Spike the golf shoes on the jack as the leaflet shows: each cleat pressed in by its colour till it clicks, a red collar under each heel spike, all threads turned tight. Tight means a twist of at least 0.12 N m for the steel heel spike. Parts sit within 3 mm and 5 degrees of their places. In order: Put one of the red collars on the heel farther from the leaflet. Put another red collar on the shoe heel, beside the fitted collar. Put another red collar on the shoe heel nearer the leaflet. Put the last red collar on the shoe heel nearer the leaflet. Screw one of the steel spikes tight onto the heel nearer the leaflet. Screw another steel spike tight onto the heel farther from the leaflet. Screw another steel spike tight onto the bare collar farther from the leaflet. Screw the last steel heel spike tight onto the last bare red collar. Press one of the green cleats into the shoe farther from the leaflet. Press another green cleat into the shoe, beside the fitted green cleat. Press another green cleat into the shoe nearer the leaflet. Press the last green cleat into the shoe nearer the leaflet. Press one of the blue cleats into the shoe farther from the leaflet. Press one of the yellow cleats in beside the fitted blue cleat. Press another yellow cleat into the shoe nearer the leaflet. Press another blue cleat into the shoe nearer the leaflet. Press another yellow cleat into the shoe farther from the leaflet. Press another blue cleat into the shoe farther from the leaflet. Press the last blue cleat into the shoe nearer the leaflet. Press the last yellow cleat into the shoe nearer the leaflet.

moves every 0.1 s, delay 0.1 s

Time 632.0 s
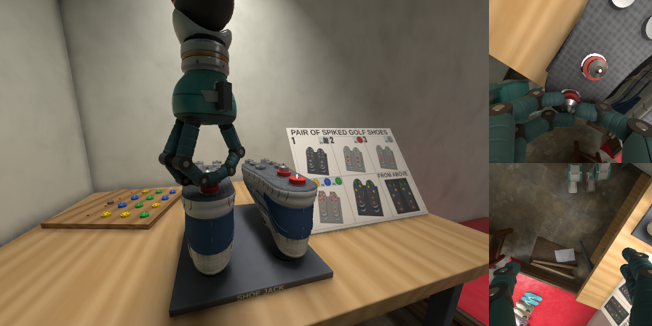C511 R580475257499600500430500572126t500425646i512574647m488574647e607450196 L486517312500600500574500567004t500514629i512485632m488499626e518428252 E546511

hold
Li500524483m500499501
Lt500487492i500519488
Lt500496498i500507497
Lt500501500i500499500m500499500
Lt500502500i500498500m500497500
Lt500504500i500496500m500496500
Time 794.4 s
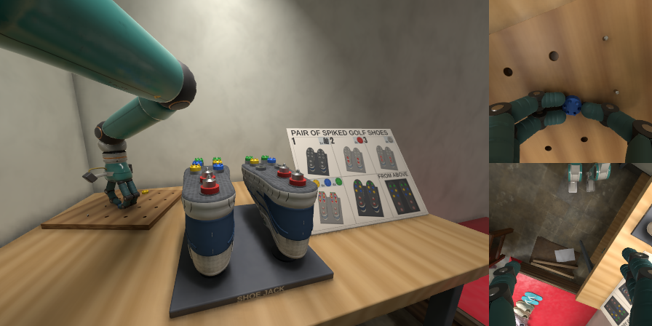C511 R579475257499600500430500572126t500425646i512574647m488574647e607450196 L400557378500600500407500537017t500521630i512486631m488488631e463475344 E546511

Lt500495498
L500496500t500495498i500504499m500503499
L500491500t500496499i500503499
L501485500500501500500t500497499
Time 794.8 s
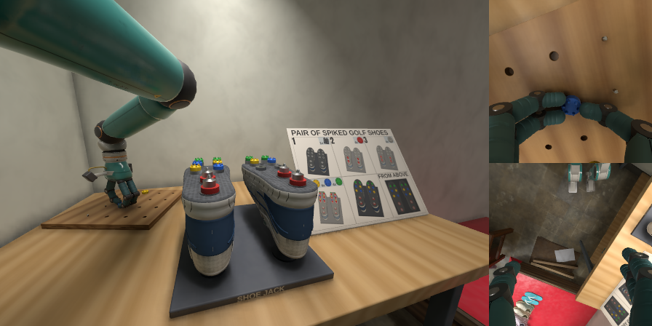C511 R579475257499600500430500572126t500425646i512574647m488574647e607450196 L400555378500600500407500537015t500519629i512487631m488487631e463474344 E546511

L504481499500503500500i500504498
L513476496500504500500
L522471494500504500500
L533465492500504500500
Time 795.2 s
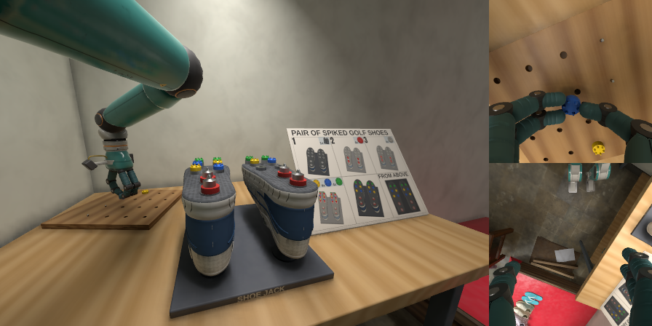C511 R579475257499600500430500572126t500425646i512574647m488574647e607450196 L404547376500600500409500541015t500519630i512487631m488487631e466469343 E546511

L540460490499504500500
L543458489499504500500
L543458488500505500500m500504498
L543458489500505500500t500496498
